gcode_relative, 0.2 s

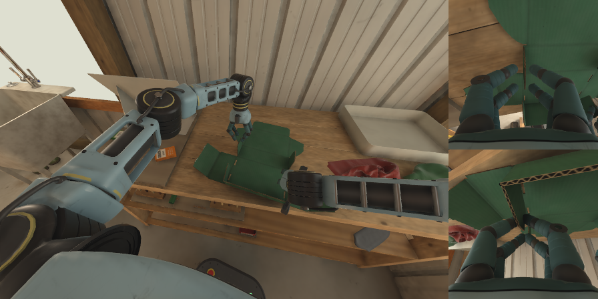R 464 -92 931, 60 -9 -79, 16 99 0, 0, tips 18 -7 130, 19 5 129, -19 8 129, -19 -2 129. L 606 150 940, -10 -9 -99, 1 -100 9, 17, tips 19 17 131, 19 -16 130, -19 -16 131, -19 17 130. Base. Head 22 48. Camera 126 30 1397, 62 25 -74, 38 -93 0

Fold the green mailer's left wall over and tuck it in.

T1 G91 G1 X0.0 Y0.0 Z0.0 A0.0 B0.0 C0.0 S0.1
T2 G91 G1 X-2.9 Y-1.5 Z-20.3 A0.0 B0.0 C0.8 S12.7
T2 M100 (thumb) 0.0 -5.1 0.6
T2 M100 (index) 0.0 5.2 0.2
T2 M100 (middle) 0.0 6.3 0.2
T2 M100 (ring) 0.0 -5.9 0.7
